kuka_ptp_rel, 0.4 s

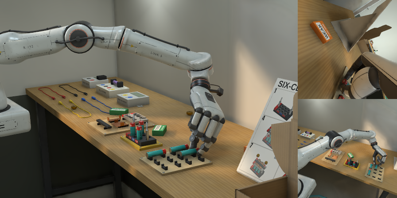R joints 33 73 38 -74 92 39, 581 -531 32, -46 3 -89, -7 -100 0, 7, tips 21 46 177, 22 87 178, 9 62 105, -14 57 93, -30 55 84. Torso joints 510. Camera -331 -1728 567, 51 83 -24, 85 -53 -3

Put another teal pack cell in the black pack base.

PTP_REL {A1 -0.04, A2 0.06, A3 -0.08, A4 -0.01, A5 0.05, A6 -0.01}
GRIP(1.5)
SET_thumb({thumb_x 0.0, thumb_y 0.3, thumb_z -0.7})
SET_index({index_x 0.2, index_y -2.4, index_z -0.8})
SET_middle({middle_x 0.1, middle_y 0.1, middle_z -1.0})
